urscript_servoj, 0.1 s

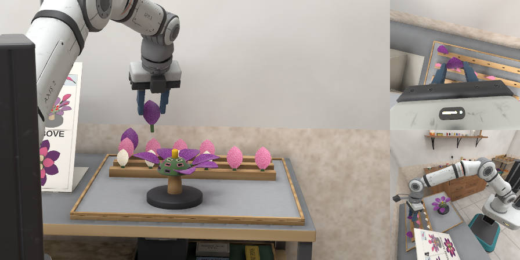R joints 38 44 62 18 52 -42, 688 -427 155, 45 -5 -89, -8 -100 1, 42. Torso joints 411. Camera -757 -1 464, 91 -34 -23, -34 -94 1
servoj([0.6680, 0.7716, 1.0841, 0.3117, 0.9047, -0.7384])
rq_move(158)
set_torso([0.411])

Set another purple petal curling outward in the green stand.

servoj([0.6735, 0.7297, 1.0670, 0.2583, 1.1547, -0.9955])
rq_move(165)
